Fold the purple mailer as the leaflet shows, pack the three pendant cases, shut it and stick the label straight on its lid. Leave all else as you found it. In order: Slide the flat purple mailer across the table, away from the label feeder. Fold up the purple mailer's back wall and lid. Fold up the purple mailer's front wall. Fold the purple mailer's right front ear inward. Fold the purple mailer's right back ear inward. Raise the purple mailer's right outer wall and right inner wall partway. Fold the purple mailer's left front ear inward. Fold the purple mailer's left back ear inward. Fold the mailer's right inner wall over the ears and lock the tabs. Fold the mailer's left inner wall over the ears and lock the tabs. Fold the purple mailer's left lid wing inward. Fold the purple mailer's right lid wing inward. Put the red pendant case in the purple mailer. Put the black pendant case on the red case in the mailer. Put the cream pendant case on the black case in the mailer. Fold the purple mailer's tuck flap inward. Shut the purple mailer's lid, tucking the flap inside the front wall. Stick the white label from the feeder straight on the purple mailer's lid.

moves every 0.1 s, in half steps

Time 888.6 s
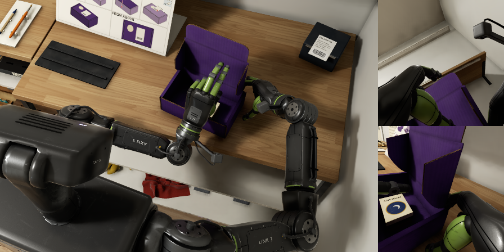C561 R547755409451586513488479597079t515500624i524594625m506594625r490540566l478539560e565732307 L529723405552501585500600499096t514512623i524394624m506393626r490460566l479461559e428740383

L494536494502500498500
L496538498500500500500
L498536502494500504500
L498532502489500507500e500506496
L498518500492498505500
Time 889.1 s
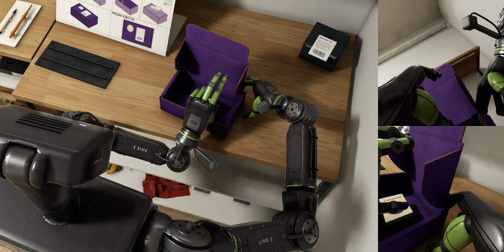C561 R547755409451586513488479597079t515500624i524594625m506594625r490540566l478539560e565732307 L529733405552506585497600495096t514512623i524394624m506393626r490460566l479461559e428743380

L496500498494498504500
L491478489487500507500
L485460483481500511500
L485452483477500514500
L489452485475500514500e499488512
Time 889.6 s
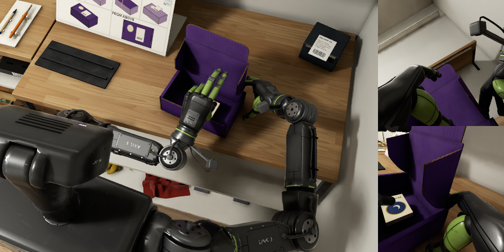C561 R547755409451586513488479597079t515500624i524594625m506594625r490540566l478539560e565732307 L526726401550524583488597479096t514512623i524394624m506393626r490460566l479461559e425743381

L493450491475500514500e509476519
L496448496475500516500e515474517
L498444502475500516500e521474512
L500444506475500514500t501498501i500503501m500503500e525472510
L500458502481504511500
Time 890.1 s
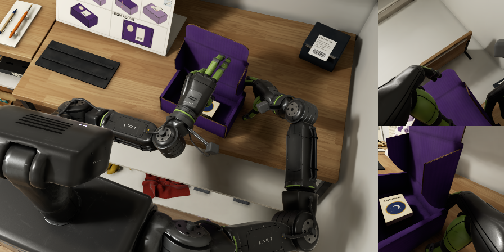C561 R547755409451586513488479597079t515500624i524594625m506594625r490540566l478539560e565732307 L526714401545550574474587457096t515511623i524395625m506395626r490460566l479461559e429736385

L498474494487506507500t500496501i500504501m500505500
L494484494489506507500t500498501i500504501m500501500
L494484494492506505500t500493502i500506501m500504500r500500498l500499499
L496484494492506505500t500498501i500501500m500500499r500500501l500499500
L497484492489508507500t500495501i500501500m500502500r500500499
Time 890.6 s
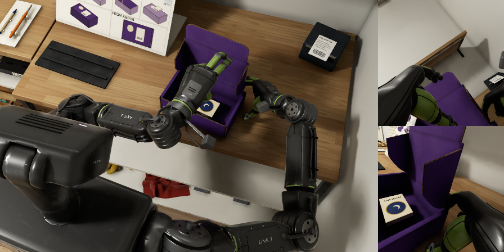C561 R547755409451586513488479597079t515500624i524594625m506594625r490540566l478539560e565732307 L526710399546560566466580451091t515506625i524401626m506399625r490460565l479461559e431734387

L497486492489508507500t500498499i500502499m500504500r500500501l500500501
L495486492492506505500t500498499m500506500
L495484492492506505500t500498499i500504500e503482510
L496484494489508507500t500496500i500505500m500505500e503472516
L500482498489508507500t500494500i500505500m500505500e505468516
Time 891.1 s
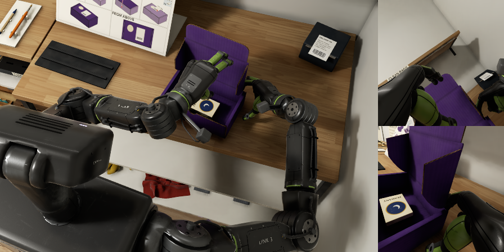C561 R547755409451586513488479597079t515500624i524594625m506594625r490540566l478539560e565732307 L526707397546569556457572446079t515500624i524407625m506406625r490460566l479461559e432729389

L502476502489508507500i500502500m500503500e507466517
L504472506489508509500t500496500i500504500m500504500e507460519
L503472508489508511500t500497500i500503500m500502500e507460517
L503470508489508511500t500493500i500505500m500505500r500499498l500500498e507456517
L505470508487508509500t500495500i500505500m500505500r499500500l501500500e505456516
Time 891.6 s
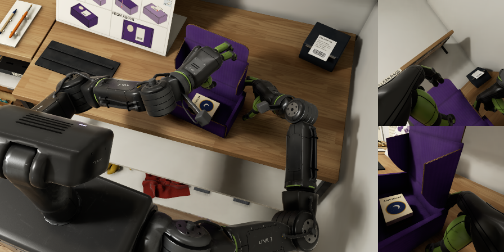C561 R547755409451586513488479597079t515500624i524594625m506594625r490540566l478539560e565732307 L527701399542579545446562443066t515493624i524413625m506412625r490460565l478461559e433719394

L505470510487508509500t500495500i500505500m500505500r500500501l500500501e505454514
L505472510489510509500t500496500i500505500m500505500l500500501e503458512
L509474515489510509500t500496500i500505500m500505500e505462508
L513480521489508511500t500496500i500505500m500505500e503460508
L514482525491508509500t500496500i500504500m500505500e506460506
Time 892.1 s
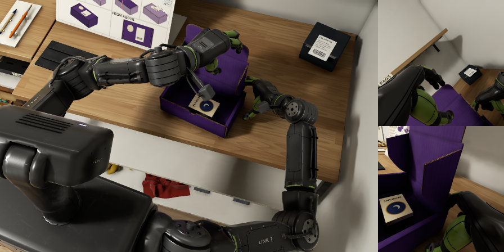C561 R547755409451586513488479597079t515500624i524594625m506594625r490540566l478539560e565732307 L530695403537587533436550442052t515487624i524421625m506420625r490460566l478461560e434707397

L514484525491506509500t500499500i500501500m500501500e502464506
L507488517t500495500i500503500m500503500r500500499l500500499e502472504
L500492504t500499500i500501500m500501500l501500500e500488502
Lt500494500i500504500m500504500l501500499e500500500
Lt499500500i500499500m500501500r500500501l500500501
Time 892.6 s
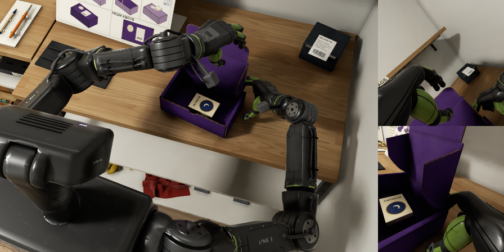C561 R547755409451586513488479597079t515500624i524594625m506594625r490540566l478539560e565732307 L532693406534589530433546441043t515482624i524424625m506424625r490460566l479461559e434701398

Lt500503500i500497500m500497500
L492502497504498494500
L488504493511494491500t500506500i500495500m500495500
L485506491513492489500
L485504491511492489500t500505500i500495500m500495500
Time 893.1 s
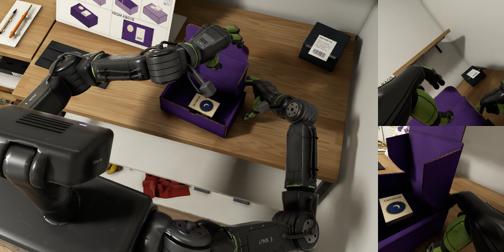C561 R547755409451586513488479597079t515500624i524594625m506594625r490540566l478539560e565732306 L530695405539584538439554442055t515488624i524418625m506418625r490460567l478461560e433704398

L485506491511492489500t500504500
L487506491511490489500t500505500i500495500m500495500
L487506491511490489500t500504500
L487504491511492489500t500505500i500495500m500495500
L485506491511492491500t500504500
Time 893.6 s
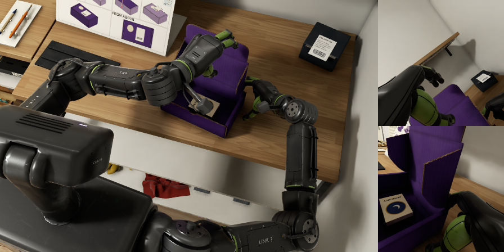C561 R547755409451586513488479597079t515500624i524594625m506594625r490540566l478539560e565732307 L527696403544575549450566444069t515495624i524411625m506411625r490460567l478461560e431710398

L486504493511492489500t500505500i500495500m500495500
L490506495513492489500t500504500
L494508500513492491500t500505500i500495500m500495500
L503510510511492491500t500504500
L511512521511494491500t500505500i500495500m500495500e498508498
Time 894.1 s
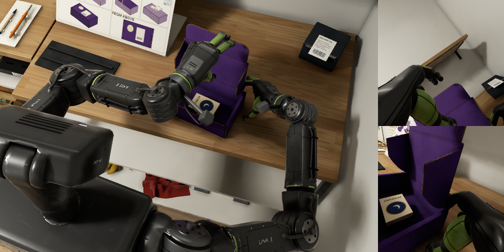C561 R547755409451586513488479597079t515500624i524594625m506594625r490540566l478539560e565732307 L527699405547565560461576448082t515502624i524405626m506405625r490460567l478461560e430714397

L514512525513494491500e500506498
L514512527513492493500t500505500i500495500m500495500e504506496
L516514525513494493500
L516512525513494491500t500504499i500496499m500495500
L516514525511494491500i500497500
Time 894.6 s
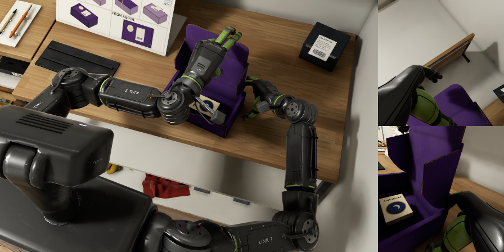C561 R547755409451586513488479597079t515500624i524594625m506594625r490540566l478539560e565732307 L532702413547554570470584456095t515508624i524398625m506398625r490460567l478461560e431716396

L516514525511494491500t500505499i500495499m500495500
L514514525513492491500m500496500
L512516525513494491500
L509524517511496493500e507510492
L503532508508498495500e503514492
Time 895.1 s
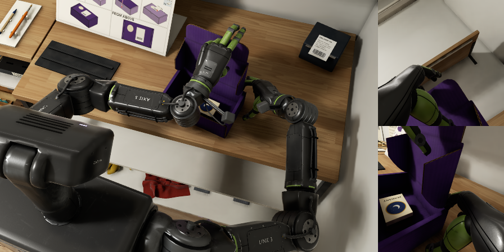C561 R547755409451586513488479597079t515500624i524594625m506594625r490540566l478539560e565732307 L536707419547542578478591464096t515512623i524394624m506394625r490460567l478461560e433720393

L500532502e500514494
L498526500502500498500
L496512500
hold
Li500503501
Li499504501
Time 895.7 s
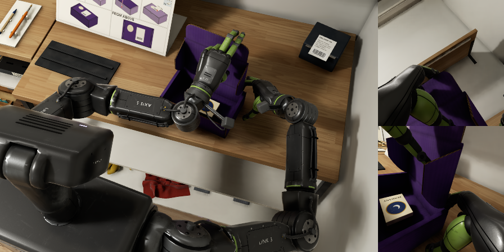C561 R547755409451586513488479597079t515500624i524594625m506594625r490540566l478539560e565732307 L536712419547540578480592465096t515512623i524392623m506394625r490460567l478461560e432722393

L496502498
L489502485502500500500i499504501
L482502473504500498500
L480504469504500496500i500504502
L480508467504500496500
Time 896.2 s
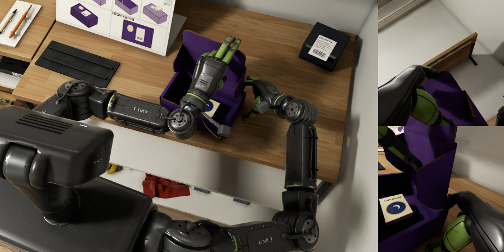C561 R547755409451586513488479597079t515500624i524594625m506594625r490540566l478539560e565732307 L533713414548537579481593468096t515512623i524391623m506394625r490460567l478461560e431724392

L480510467508500497500e494512496
L480514469510500495500i500507502e494512496
L482520471515500491500i500508503e495518492
L484526473519500487500e497522490
L485530479525498486500i500508503
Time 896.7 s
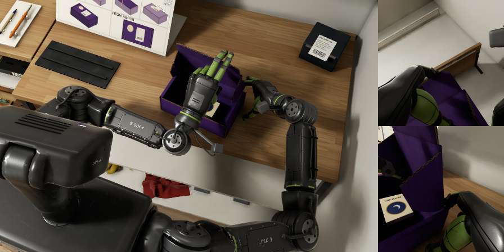C561 R547755409451586513488479597079t515500624i524594625m506594625r490540566l478539560e565732307 L529716406551520584490598482096t515512623i524389622m506394625r490460567l478461560e429729391

L491536485527498486500i499511503
L494544494525500488500i499512504
L498548500521500489500i499514505
L500536504510500495500i500518506
Li500522507
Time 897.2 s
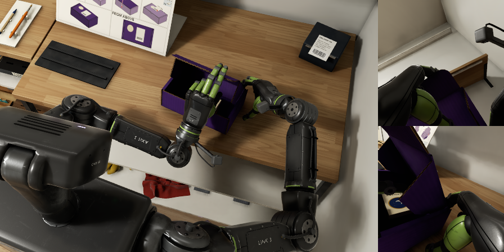C561 R547755409451586513489479597082t515500624i522598625m506594625r490540566l478539560e565732307 L528721403552498585502600501096t515512623i524385620m506394625r490460567l478461560e431734387

Ri502495501 L499514508i500524508
Ri502494501 Li500522507
Ri503493501
Ri503492501 Li499521506
R492498493i503491501
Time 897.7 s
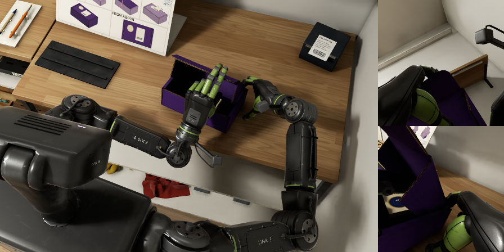C561 R547755409451586513489480597082t515499624i522599624m506594625r490540566l478539560e565732307 L528721403553498585502600501096t515512623i524389622m506394625r490460567l478461560e431734387

R491496489i503490502
R489496487i504489502
R489498489i504487502
R489498489i504486502
R489498487i503487501
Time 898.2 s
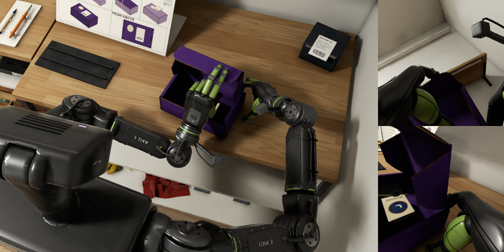C561 R546755407451586513489479597079t515499624i525593625m506594625r490540566l478539560e566733305 L528723404552499585501600500096t515512623i523401626m506394625r490460567l478461560e431734387

R489500487i501490501 L500502504500498502500i500511503
R489500489 L498500502i500508502
Ri500494501 Li500506501
R492500493i500495501 Li500503500
Ri500496500 Li500501500
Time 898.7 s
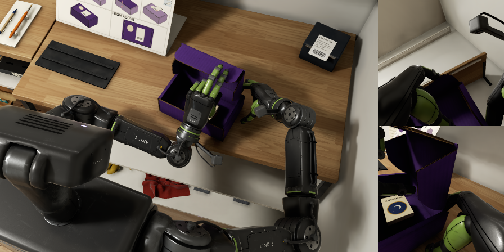C561 R545754406451586513489479597078t515499624i525591626m506594625r490540566l478539560e566733303 L529723404552499585501600500096t515512623i523406627m506394625r490460567l478461560e431734387

Ri500497500 Li500501500
Ri499498500
hold
R494500498i499498500 L496510498i500503501
R496500500i500499500 L494524496
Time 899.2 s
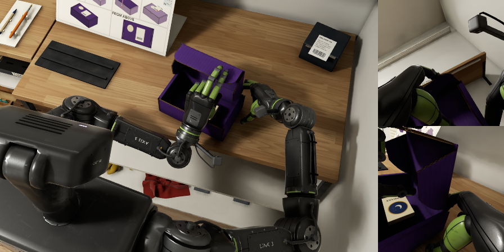C561 R545754406451586513489479597078t515499624i523592626m506594625r490540566l478539560e566733303 L528725404552499585501600500096t515512623i523403626m506394625r490460567l478461560e431734386

R496500500500500500500 L494532496500502500500i500503501
R498500500i500500501 L494532496i500502500e501508492
R498500500500502498500 L496532498494500504500i499501500e500506494
L498530502487500509500i499502500
R498498500i501499500 L498522502489500507500i499506501
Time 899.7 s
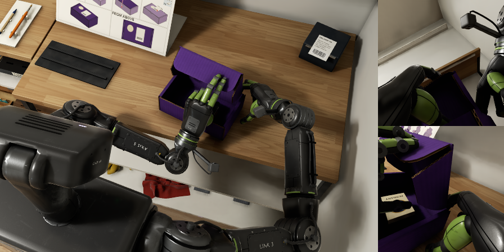C561 R545755406452586514490479597079t515499624i523594626m506594625r490540566l478539560e566733303 L528733403553505585498600496096t515512623i523396624m506393625r490460567l478461560e430737385

R500498504 L496508502494500504500
R500498504 L492488493489498507500i499510503
R500498504i500500499 L487466485481498513500i499512503
R500496502i500501499 L485452483477500514500i499512503
L487450487475500516500i500508502
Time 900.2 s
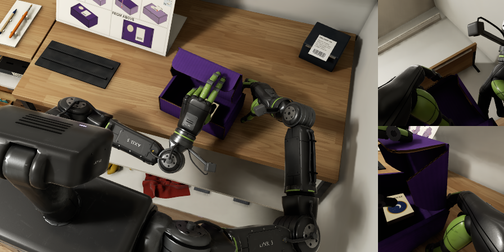C561 R545755407452586513489479597079t515499624i524594625m506594625r490540566l478539560e566733304 L526727400551522583489598481096t515512623i523405627m506393625r490460567l478461560e427736387

Ri500501500 L491450491473500516500i500504501e501480514
L494448494473500516500i500501500e509476513
L498442500475500516500i500499499e515472511
L500438504475500516500t500498501i500492499m500503500e519470509
L500452502479502513500t500496501r500500499l501500499e515474509
